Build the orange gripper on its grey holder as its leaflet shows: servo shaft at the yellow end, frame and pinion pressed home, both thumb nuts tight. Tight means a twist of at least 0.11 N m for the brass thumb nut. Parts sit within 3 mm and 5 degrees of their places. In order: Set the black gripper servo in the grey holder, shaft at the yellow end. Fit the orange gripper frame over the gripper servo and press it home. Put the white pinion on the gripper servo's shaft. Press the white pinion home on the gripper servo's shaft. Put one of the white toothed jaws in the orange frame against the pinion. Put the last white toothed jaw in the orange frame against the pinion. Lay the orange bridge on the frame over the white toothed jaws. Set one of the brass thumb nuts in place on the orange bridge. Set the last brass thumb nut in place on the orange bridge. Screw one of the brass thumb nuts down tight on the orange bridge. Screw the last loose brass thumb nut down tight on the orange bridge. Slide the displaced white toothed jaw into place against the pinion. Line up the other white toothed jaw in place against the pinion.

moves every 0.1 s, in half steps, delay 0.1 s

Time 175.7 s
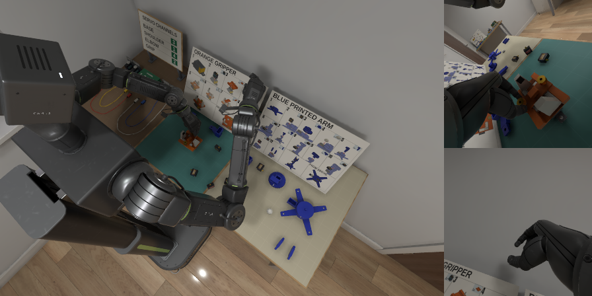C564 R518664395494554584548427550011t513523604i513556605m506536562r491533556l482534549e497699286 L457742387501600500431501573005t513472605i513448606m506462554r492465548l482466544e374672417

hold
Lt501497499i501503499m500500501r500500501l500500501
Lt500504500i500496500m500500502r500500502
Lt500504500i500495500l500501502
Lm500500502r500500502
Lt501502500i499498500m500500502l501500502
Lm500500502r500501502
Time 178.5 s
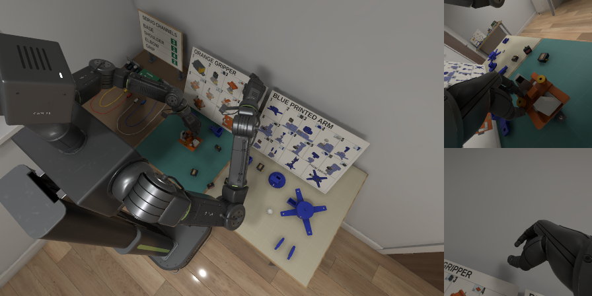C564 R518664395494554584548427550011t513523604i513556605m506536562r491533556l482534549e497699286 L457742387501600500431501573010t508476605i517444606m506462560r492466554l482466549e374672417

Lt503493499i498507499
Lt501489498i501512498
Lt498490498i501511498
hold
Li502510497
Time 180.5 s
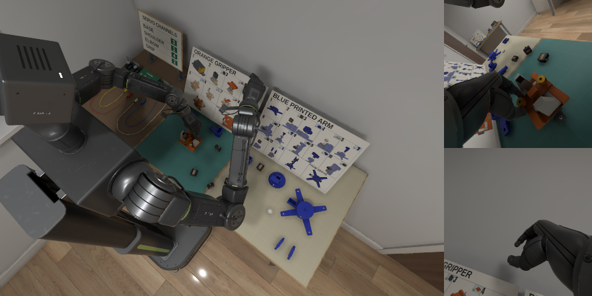C564 R518664395494554584548427550011t513523604i513556605m506536562r491533556l482534549e497699286 L457742387501600500431501573010t511476605i515444606m506462560r492466554l482466549e374672417

Lt502491498i500510498
Lt501489498i502512498
Lt498491498
Lt498491498
Lt497491498i502510497
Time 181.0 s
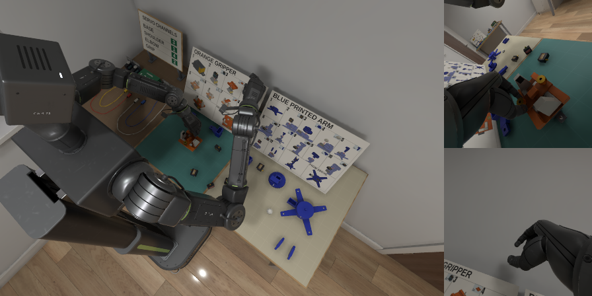C564 R518664395494554584548427550011t513523604i513556605m506536562r491533556l482534549e497699286 L457742387501600500431501573005t513472605i514448606m506462560r492466554l482466549e374672417

Lt498490498i503510497
Lt497489498
Li503511497
Lt499488498i502511497
hold
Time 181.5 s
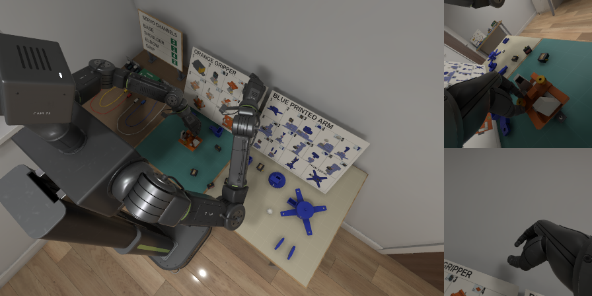C564 R518664395494554584548427550011t513523604i513556605m506536562r491533556l482534549e497699286 L457742387501600500431501573003t507471605i518449606m506462560r492466554l482466549e374672417

Lt501488498i500511497
Lt497499500i503501500
Lt495501500i505499500
Lt497502500i504498500
Lt501504500i499496500
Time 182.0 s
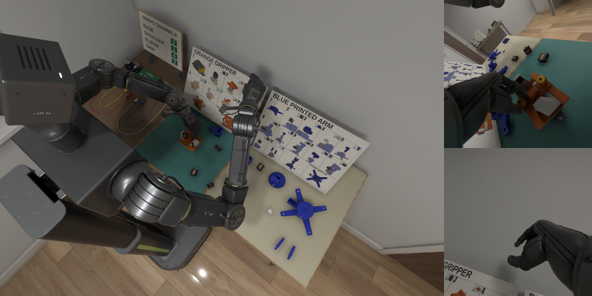C564 R518664395494554584548427550011t513523604i513556605m506536562r491533556l482534549e497699286 L457742387501600500431501573001t501470605i524450606m506462560r492466554l482466549e374672417

Lt507506500i493494500
Lt512506500i489494500
Lt511503499i491497499
Lt507498499i495502499
Lt503492498i499508498
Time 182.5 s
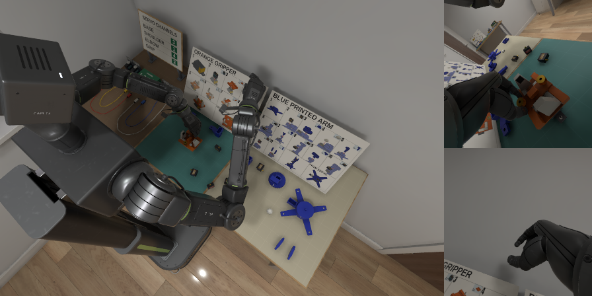C564 R518664395494554584548427550011t513523604i513556605m506536562r491533556l482534549e497699286 L457742387501600500431501573010t513476605i514444605m506462560r492466554l482466549e374672417

Lt501489498i501512498
Lt498490498
Li501510498
Lt497491498i502510498
Li503510497
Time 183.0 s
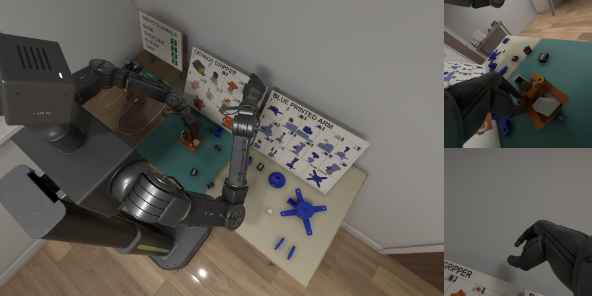C564 R518664395494554584548427550011t513523604i513556605m506536562r491533556l482534549e497699286 L457742387501600500431501573005t512472605i513448606m506462560r492466554l482466549e374672417

Lt498490498i504510497
Lt498489498i504511497
Lt498488498
Lt499488498i502511497
Lt500488498
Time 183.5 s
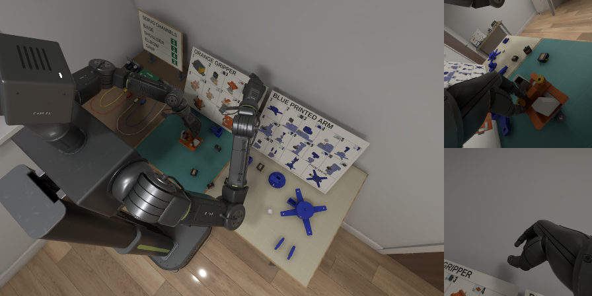C564 R518664396494554584548427550011t513523604i513556605m506536562r491533556l482534549e497699286 L457742387501600500431501573001t507471605i520451606m506462560r492466554l482466549e374672417

Lt496497499i502501500
Lt495501499i503498500
Lt495502500i504497500
Lt498503500i501496500
Lt505505500i496494500
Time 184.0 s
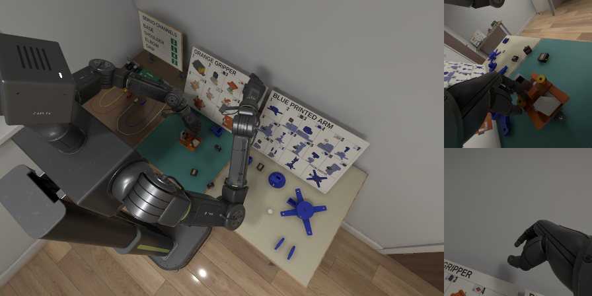C564 R518664395494554584548427550011t513523604i513556605m506536562r491533556l482534549e497699286 L457742387501600500431501573002t500471605i524450606m506462560r492466554l482466549e374672417

Lt511506500i490494500
Lt512505500i489496500
Lt509501499i493500499
Lt504494499i498506499
Lt501489498i501511498
